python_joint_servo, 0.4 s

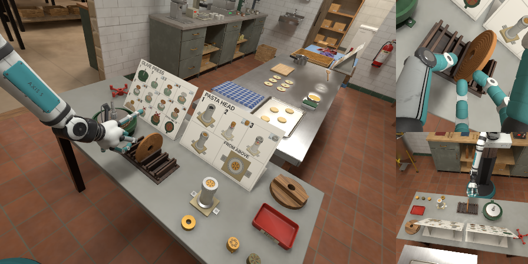R joints 23 62 94 -37 -29 127, 737 -205 162, 76 0 -65, -22 -95 -24, 33, tips 0 -24 147, 113 -36 129, 15 20 147, -14 20 147, -113 -36 129. Torso joints 924. Base. Camera 347 -721 739, 68 37 -63, 57 -81 14
arm.servo_j([0.397, 1.085, 1.646, -0.645, -0.500, 2.219])
arm.gripper.move(0.033)
arm.move_thumb(0.000, -0.024, 0.147)
arm.move_index(0.113, -0.036, 0.129)
arm.move_middle(0.015, 0.020, 0.147)
arm.move_ring(-0.014, 0.020, 0.147)
arm.move_little(-0.113, -0.036, 0.129)
torso.move(0.924)
base.move(0.000, 0.000, 0.000)

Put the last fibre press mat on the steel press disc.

arm.servo_j([0.431, 1.123, 1.522, -0.867, -0.358, 2.133])
arm.move_index(0.112, -0.036, 0.130)
arm.move_middle(0.014, 0.020, 0.147)
arm.move_ring(-0.015, 0.020, 0.147)
arm.move_little(-0.112, -0.036, 0.130)
